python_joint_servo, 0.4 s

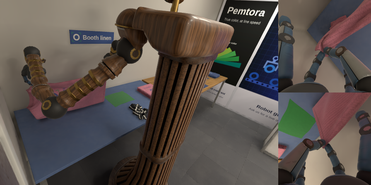R joints 31 101 -109 119 62 -71 100, 676 -61 1217, 44 -3 -90, 89 -6 45, 0, tips 0 -9 179, 116 0 177, 1 11 180, -116 0 177. L joints 74 49 -66 103 47 -90 95, 726 526 1175, 44 -2 -90, -6 -100 0, 0, tips 0 8 178, 123 0 175, 0 -11 179, -116 0 177. Torso joints 578. Base. Camera -415 738 1703, 56 -69 -47, -72 -68 14
right.servo_j([0.542, 1.756, -1.900, 2.082, 1.080, -1.237, 1.750])
right.gripper.move(0.000)
right.move_thumb(0.000, -0.009, 0.179)
right.move_index(0.116, 0.000, 0.177)
right.move_middle(0.001, 0.011, 0.180)
right.move_ring(-0.116, 0.000, 0.177)
left.servo_j([1.291, 0.849, -1.149, 1.791, 0.817, -1.568, 1.662])
left.gripper.move(0.000)
left.move_thumb(0.000, 0.008, 0.178)
left.move_index(0.123, 0.000, 0.175)
left.move_middle(0.000, -0.011, 0.179)
left.move_ring(-0.116, 0.000, 0.177)
torso.move(0.578)
base.move(0.000, 0.000, 0.000)

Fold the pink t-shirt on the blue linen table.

right.servo_j([0.536, 1.709, -1.953, 2.139, 1.049, -1.240, 1.819])
right.move_thumb(0.000, 0.023, 0.154)
right.move_middle(0.000, -0.036, 0.140)
left.servo_j([1.380, 0.783, -1.211, 1.836, 0.793, -1.605, 1.630])
left.move_thumb(0.000, -0.023, 0.155)
left.move_index(0.129, 0.000, 0.170)
left.move_middle(0.000, 0.032, 0.141)
torso.move(0.575)
